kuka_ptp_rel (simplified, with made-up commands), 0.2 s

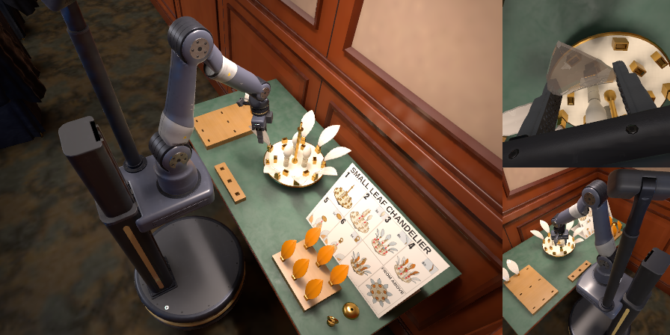R joints -7 25 108 -7 43 -127, 431 26 175, 8 -7 -99, 66 75 0, 55. Torso joints 559. Base. Camera -55 -752 1096, 31 55 -78, 88 -48 1

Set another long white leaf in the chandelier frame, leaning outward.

PTP_REL {A1 4.37, A2 -1.82, A3 3.96, A4 2.25, A5 -3.53, A6 -19.16}
GRIP(30.1)
